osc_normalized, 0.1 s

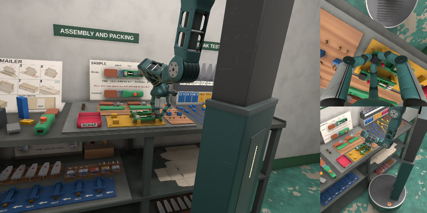R 329 -133 63, -3 -5 -100, 44 89 -5, 20, tips 0 -14 153, 18 10 153, -18 10 153. Base. Camera -313 537 357, 67 -70 -27, -70 -71 8

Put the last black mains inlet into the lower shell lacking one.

[0.000, 0.000, 0.000, 0.000, 0.000, 0.000, 0.55, 0.000, -0.042, 0.004, 0.062, 0.034, 0.015, -0.059, 0.034, 0.013, 0.000, 0.000, 0.000]
